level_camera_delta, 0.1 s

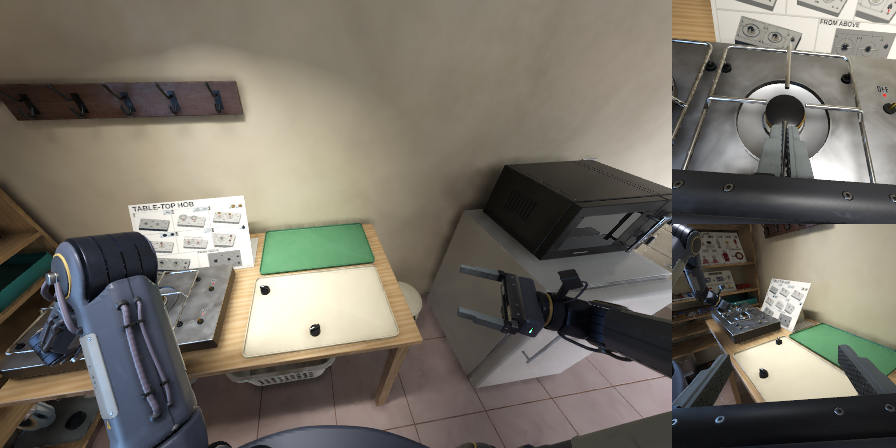R 283 412 301, -90 12 43, 43 -3 90, 110. L -577 609 380, -12 66 74, 99 0 16, 5. Base. Camera 727, 0 61 79, 100 0 0

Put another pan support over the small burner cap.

R500500500 L501502500500500500518
